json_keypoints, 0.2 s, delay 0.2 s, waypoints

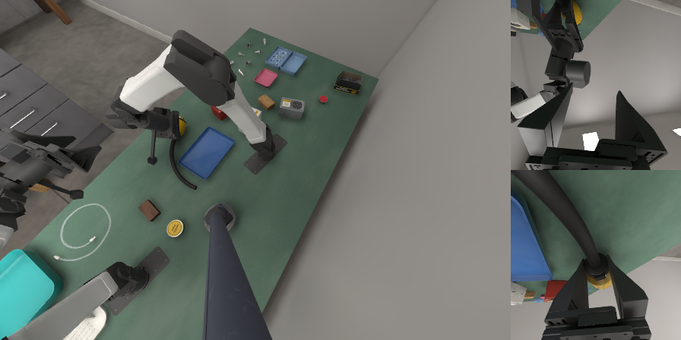R 369 -90 27, 30 -38 -88, 79 61 1, 37. L 384 110 206, 42 -88 -21, 91 40 12, 75. Camera -122 -41 619, 25 -26 -93, -73 -68 0
{"right": {"points": [332.6, -44.2, 132.4, 346.1, -107.0, 27.1, 391.1, -72.2, 27.5]}, "left": {"points": [333.7, 216.6, 231.0, 427.1, 129.6, 211.9, 340.8, 91.4, 200.5]}}

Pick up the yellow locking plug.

{"right": {"points": [340.2, -64.7, 191.2, 349.2, -102.8, 75.4, 388.0, -76.4, 79.3]}}
